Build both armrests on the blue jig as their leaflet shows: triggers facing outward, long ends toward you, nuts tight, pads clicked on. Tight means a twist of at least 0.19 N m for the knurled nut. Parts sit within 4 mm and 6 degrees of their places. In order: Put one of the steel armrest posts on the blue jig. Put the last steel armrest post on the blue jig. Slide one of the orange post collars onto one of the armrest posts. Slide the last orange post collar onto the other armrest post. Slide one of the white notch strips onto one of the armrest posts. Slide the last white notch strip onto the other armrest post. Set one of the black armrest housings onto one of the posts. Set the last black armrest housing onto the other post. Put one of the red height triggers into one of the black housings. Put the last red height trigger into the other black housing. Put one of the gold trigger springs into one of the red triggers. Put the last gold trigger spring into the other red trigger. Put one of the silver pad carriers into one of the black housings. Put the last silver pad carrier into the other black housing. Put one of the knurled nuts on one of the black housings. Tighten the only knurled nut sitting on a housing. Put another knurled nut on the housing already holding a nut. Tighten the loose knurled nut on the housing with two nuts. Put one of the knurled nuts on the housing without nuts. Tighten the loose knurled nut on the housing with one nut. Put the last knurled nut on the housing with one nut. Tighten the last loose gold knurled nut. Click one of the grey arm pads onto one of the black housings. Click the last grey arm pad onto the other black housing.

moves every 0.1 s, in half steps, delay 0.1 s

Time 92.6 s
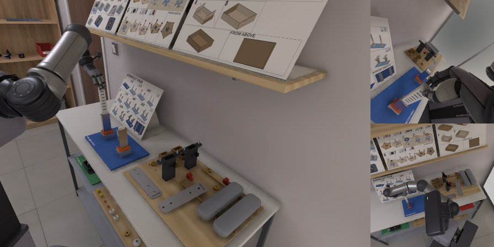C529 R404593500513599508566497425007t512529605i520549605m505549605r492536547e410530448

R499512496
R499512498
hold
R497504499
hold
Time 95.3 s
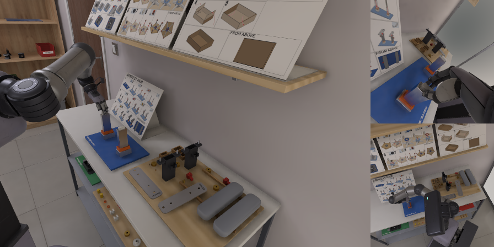C529 R404626500513599508566497425010t512528605i520550605m505550606r492536547e408546455

R503462495t500496500i500504500m500504500
R523462486t500489500i500511500m500511500r500499504
R550470473499500503500t500482500i500518500m500518500r500497505
R589480456i500516500m500516500r500498506
R620486442497500503500r500499504
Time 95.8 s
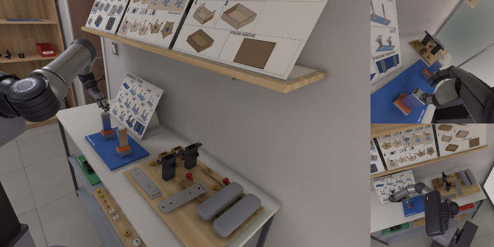C529 R408620498512599508567498425039t512514605i520565606m505565606r492534551e414540452

R641492430497500503500r500500503
R651496423496500506500r500500502
R655500420496502508500r500500502
R655504420496502508500
R655506421494502508500e594486423
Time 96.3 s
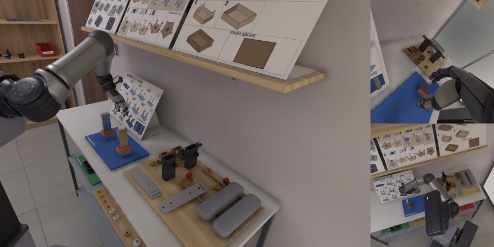C529 R440619483508600506566499425051t512507605i520571605m505571606r492534555e436533439

R655508421494502508500
R655508421494502508500
R657510421494502506500
R655512421496502506500
R657514421496502506500
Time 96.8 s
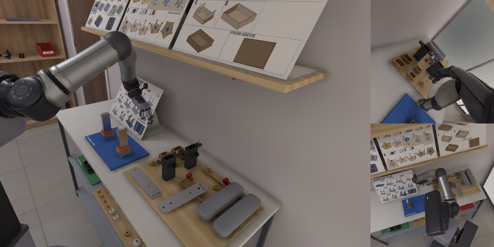C529 R468621469503600502565500424051t512507605i520571605m505571606r492534556e453533423

R655514421496502506500
R655516421
R653518422
R648520424
R629520432
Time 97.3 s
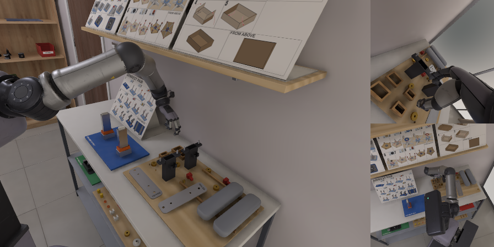C529 R499624454499600500565501424051t512507605i520571605m505571606r492534556e463540411

R604522445
R566526464
R534528482
R513522494
R504512499
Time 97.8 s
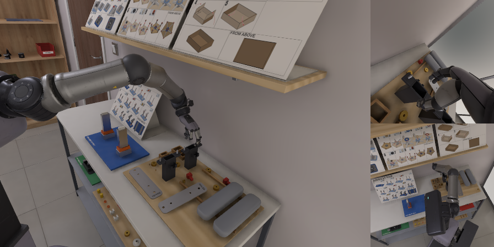C529 R516630445499600500565500424051t512507605i520571605m505571606r492534556e465546408

hold
hold
hold
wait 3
R496498501
hold
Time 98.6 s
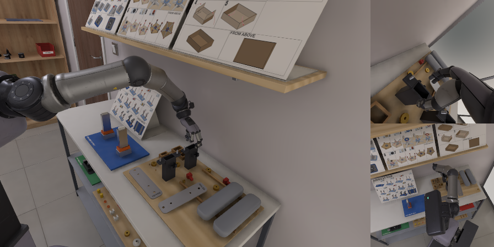C529 R516631445500600500565500424051t512507605i520571605m505571606r492534556e465546409

hold
hold
hold
R496510499t500503500i500495500m500495500
R496522499
R496532499i500495500m500495500
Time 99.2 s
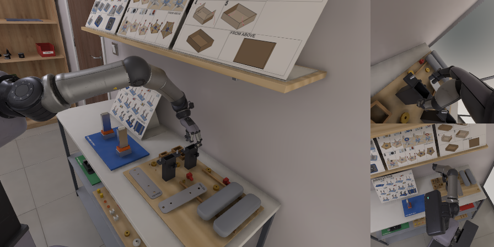C529 R516632445500600500565500424046t512509605i520568605m505568606r492534556e465547409

R498536501t500503500i500495500m500494500
R498532501t500503500i500495500m500494500
R498524501t500503500i500495500m500494500
Rt500504500i500494500m500494500
R497504499t500505500i500494500m500494500
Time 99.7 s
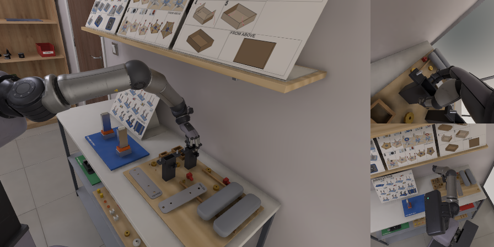C529 R516638445500600500565500424034t512513605i520560606m505559606r492534556e465550412

Rt500506500i500494500m500494500
Rt500506500i500494500m500494500
Rt500502500i500494500m500499500
Rt500507498i499497499m500497498
Rt501516496i499495498m499493497r500500498
